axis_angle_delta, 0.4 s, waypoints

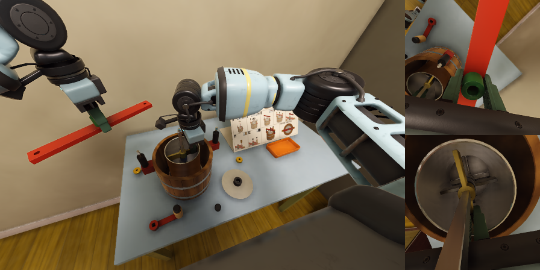R 508 -83 165, 0 0 -100, 99 10 0, 6. L 543 147 315, 0 0 -100, 86 51 0, 32. Base. Head -18 45. Camera 201 -24 547, 67 -21 -71, -30 -95 0

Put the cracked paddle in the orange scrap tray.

right position: 0.0 0.0 0.4; rotation: -0.33 -0.42 0.84 0.3; gripper: 0.5
left position: -0.1 0.0 0.2; gripper: 0.0
base: 0.0 0.0 0.0
